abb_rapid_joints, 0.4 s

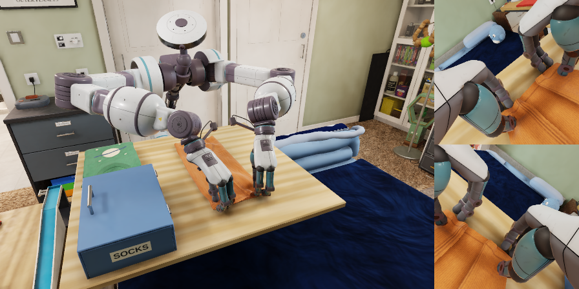R joints -37 132 69 88 77 -50 46, 924 -263 884, 2 5 -100, 100 6 3, 21, tips 21 36 153, 30 80 155, 6 75 155. L joints 128 16 -89 72 72 -58 39, 938 -124 884, -1 -7 -100, -91 41 -2, 18, tips 22 -37 154, 30 -74 155, 6 -77 155. Torso joints 267. Base. Camera 1467 -595 1407, -76 46 -46, 53 85 -2
T_ROB_R: MoveAbsJ [-37.3,132.1,69.3,88.4,76.5,-49.7,45.9], vmax, fine, tool0;
T_ROB_R: g_MoveTo 21.0;
T_ROB_R: Set_thumb [21.0,35.9,153.5];
T_ROB_R: Set_index [30.0,80.1,154.6];
T_ROB_R: Set_middle [6.1,74.6,154.9];
T_ROB_L: MoveAbsJ [128.2,15.7,-88.9,72.2,71.5,-58.4,38.8], vmax, fine, tool0;
T_ROB_L: g_MoveTo 18.2;
T_ROB_L: Set_thumb [21.6,-36.9,153.7];
T_ROB_L: Set_index [30.0,-74.3,155.0];
T_ROB_L: Set_middle [5.8,-76.6,154.6];
Set_torso [267.4];
Set_base [0.0,0.0,0.0];

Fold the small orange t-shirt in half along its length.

T_ROB_R: MoveAbsJ [-37.2,131.6,69.0,89.3,75.9,-49.6,46.6], vmax, fine, tool0;
T_ROB_R: g_MoveTo 4.0;
T_ROB_R: Set_thumb [21.2,43.3,153.5];
T_ROB_R: Set_index [30.0,69.9,155.2];
T_ROB_R: Set_middle [6.1,64.9,155.0];
T_ROB_L: MoveAbsJ [127.9,16.3,-89.0,73.5,70.9,-58.3,39.6], vmax, fine, tool0;
T_ROB_L: g_MoveTo 0.7;
T_ROB_L: Set_thumb [21.6,-45.4,153.8];
T_ROB_L: Set_index [30.0,-63.8,155.1];
T_ROB_L: Set_middle [5.8,-68.5,154.7];
